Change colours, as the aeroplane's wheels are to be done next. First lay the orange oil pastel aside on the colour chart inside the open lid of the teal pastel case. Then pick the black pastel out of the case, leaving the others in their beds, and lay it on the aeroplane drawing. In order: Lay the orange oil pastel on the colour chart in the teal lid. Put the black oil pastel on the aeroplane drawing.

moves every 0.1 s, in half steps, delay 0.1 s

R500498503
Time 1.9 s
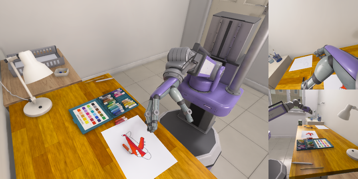C537 R524583325525555420405496468093t515490622i521603619m504605623r487605619l472601598e552571393

Rm500499500
Ri498500500m500485501r500493502l500498501
Ri496500500m500461494r500464501l501481507
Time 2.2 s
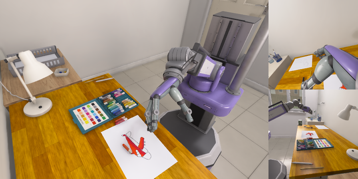C537 R524583325525555420405496468093t515490622i521603619m504604623r487605620l472601598e552571393

Ri495500500m501442477r501442485l504457503
Rm502449466r503439464l509440482
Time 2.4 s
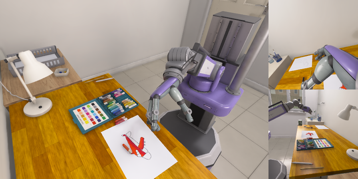C537 R524583325525555420405496468086t515490622i518603619m504578622r487583623l472591603e552571393

Rm502470470r504461462l509451468
Rr503484472l507474470
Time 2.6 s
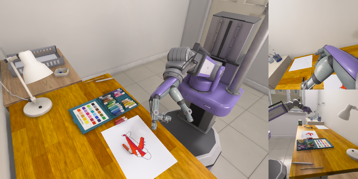C537 R524583325525555420405496468068t515490622i516603619m505542598r490540599l477548596e552571393

Rm501497493r501497489l503492483
Rr500499495
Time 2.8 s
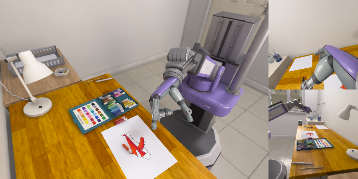C537 R524583325525555420405496468065t515490622i516603619m506537588r491532582l481533575e552571393

R494508505501498501500t500504500i499497501r500499497
R487522512506496503500t500508500i499494502
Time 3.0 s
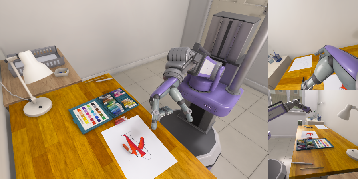C537 R524583325525555420405496468065t515490622i516603619m506537587r491532580l482532572e552571393

R475538523510492505500t500510500i499491503
R466554531514488506500t500510499i500490502
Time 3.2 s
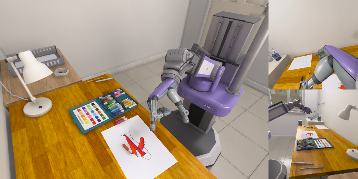C537 R523586327525557422406495466057t515496622i515599620m506537587r491532579l482532571e551572394

R456568538517486509500t500510496i500490497
R451580542521484511500t500511489i500490491
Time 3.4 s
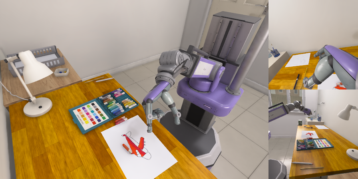C537 R519592330527562426408495461048t515502622i515592621m506537587r491532579l482532571e547575395

R450586546521482511500t500510487i500490486
R448586547521482511500t501509489i501490487
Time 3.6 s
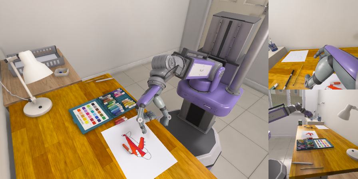C537 R514601334529568432410494456036t515510615i515585616m506537587r491532579l482532571e542579398

R448586547522482512500t501509493i502490492
R447586546524482511500t502510495i502490497
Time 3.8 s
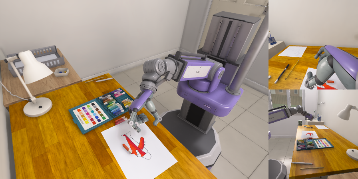C537 R509610339531573439414494450028t516515608i516579607m506537587r491532579l482532571e537584400

R447586546524484511500t501510497i501491499
R447586546524484511500t501510498
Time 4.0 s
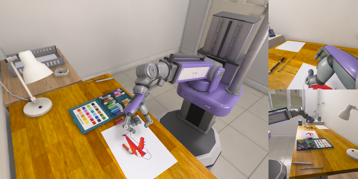C537 R504619344531579447417495444019t517521605i517573606m507537587r491532579l482532571e531588402

R451584545522484512500t500503499i500495499
R456578541521484511500t500501499i500496499
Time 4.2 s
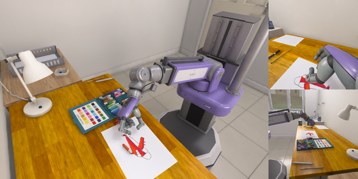C537 R499628349531584455421497439011t517527604i517569605m507537587r491532579l482532571e525593404

R460568536518486511500t500500499
R466554531515488508500t500502500i500498500
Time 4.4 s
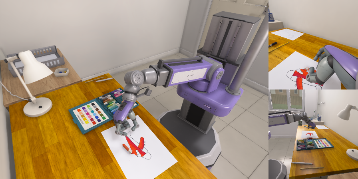C537 R494636353530588462424498435010t517527604i518567605m507537587r491532579l482532571e521597405

R475540523511492506500t500500501r500500499
R482530516510494505500t500505499i501494498m500499498r500499497l501500498
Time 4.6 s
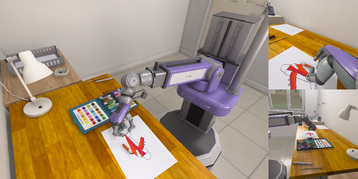C537 R491641356529590467427499432008t517528604i518566605m507537587r491532579l482532571e517601406

R490518509t500501500i500499500m499500500r500500499l501500500
Rt500503499i500498499r500500499l501500500
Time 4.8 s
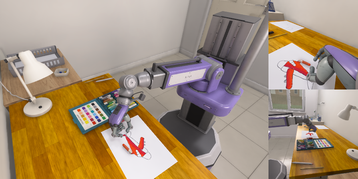C537 R489644357529591471428500430005t517530604i518563604m507536586r491531578l482532570e515603406

R500500503t500500501i499503501m500500501
Rl500501501
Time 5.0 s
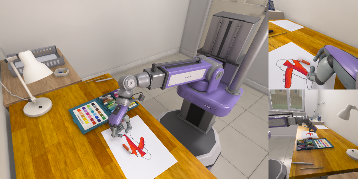C537 R489645358529591471428500430005t517530604i518563604m506536586r491531578l482532570e514603406

hold
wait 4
R506502489
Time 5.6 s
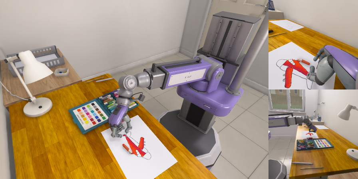C537 R489644358529591471428500430006t517530604i518565605m506536587r491532578l482532570e514603406

R510508475
R516516461
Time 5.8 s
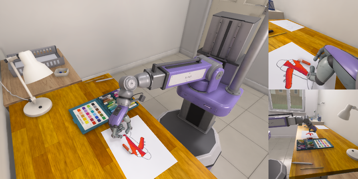C537 R490645356528591471428500430006t517530604i518565605m506536587r491532578l482532570e515603406

R517522457500502500500
R517526463
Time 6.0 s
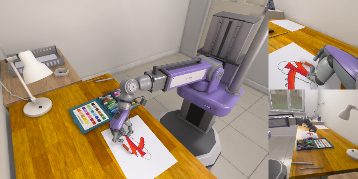C537 R491647352529591471428500430006t517530604i518565605m506536587r491532578l482532570e516605403

R511528474
R506526486
